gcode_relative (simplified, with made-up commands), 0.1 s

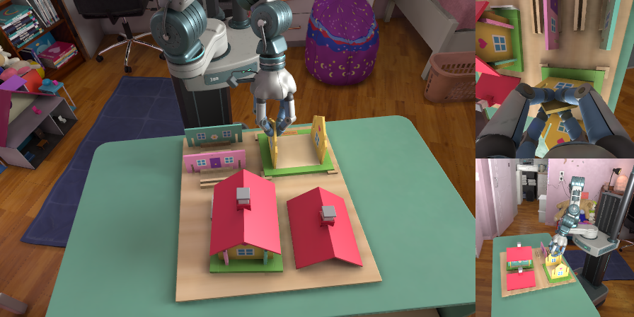R 465 56 126, 30 -8 -95, -45 87 -21, 7, tips 0 -13 156, 12 0 156, 0 13 156, -14 0 156. Camera 970 -201 683, -61 19 -77, 35 94 -5

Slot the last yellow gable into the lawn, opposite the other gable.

G91 G1 X-1.4 Y0.2 Z-1.7 A-0.2 B-0.6 C0.0 S0.0
